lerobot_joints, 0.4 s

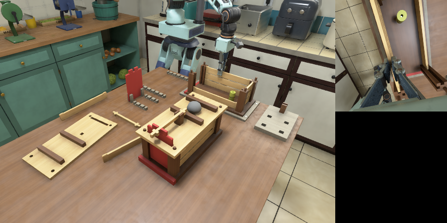R joints -50 58 20 62 -19 63 -21, 349 556 131, -1 0 -100, 100 1 -1, 7. Torso joints 393. Base. Camera 1322 980 625, -62 -50 -60, -63 77 0
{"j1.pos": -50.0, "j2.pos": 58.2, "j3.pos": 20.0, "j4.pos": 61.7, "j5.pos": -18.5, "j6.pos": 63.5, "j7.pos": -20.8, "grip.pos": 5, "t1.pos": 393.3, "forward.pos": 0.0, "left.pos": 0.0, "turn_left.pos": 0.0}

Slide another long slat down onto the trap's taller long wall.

{"j1.pos": -50.0, "j2.pos": 58.2, "j3.pos": 20.0, "j4.pos": 61.8, "j5.pos": -18.5, "j6.pos": 63.4, "j7.pos": -20.8, "grip.pos": 15, "t1.pos": 393.2, "forward.pos": 0.0, "left.pos": 0.0, "turn_left.pos": 0.0}
